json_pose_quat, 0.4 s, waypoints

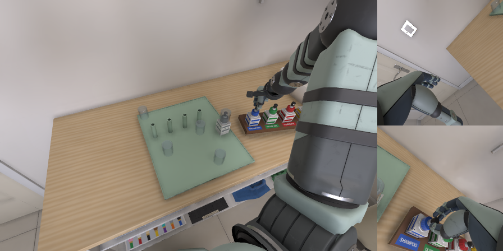R 407 -557 128, -1 0 -100, 76 -65 -1, 12, tips 13 27 104, 20 51 105, 5 52 105, -8 35 48. L 457 325 204, 0 0 -100, -100 0 0, 81, tips 13 10 103, 18 -89 104, 3 -89 105, -11 -90 102. Base. Head -33 48. Camera 119 -44 599, 56 -36 -75, -54 -84 0
{"right": {"position": [0.407, -0.557, 0.128], "rotation": [0.003, -0.909, -0.417, 0.003], "gripper": 0.012, "thumb": [0.013, 0.027, 0.104], "index": [0.020, 0.051, 0.105], "middle": [0.005, 0.052, 0.105], "ring": [-0.008, 0.035, 0.048]}, "left": {"position": [0.457, 0.325, 0.204], "rotation": [0.001, 0.707, -0.707, -0.001], "gripper": 0.081, "thumb": [0.013, 0.010, 0.103], "index": [0.018, -0.089, 0.104], "middle": [0.003, -0.089, 0.105], "ring": [-0.011, -0.090, 0.102]}, "base": [0.000, 0.000, 0.000], "head": [-0.574, 0.845]}

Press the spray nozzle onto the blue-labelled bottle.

{"right": {"position": [0.415, -0.558, 0.178], "rotation": [-0.100, -0.892, -0.439, -0.046], "gripper": 0.028, "thumb": [0.013, 0.019, 0.104], "index": [0.020, 0.060, 0.105], "middle": [0.005, 0.060, 0.105], "ring": [-0.008, 0.034, 0.053]}}
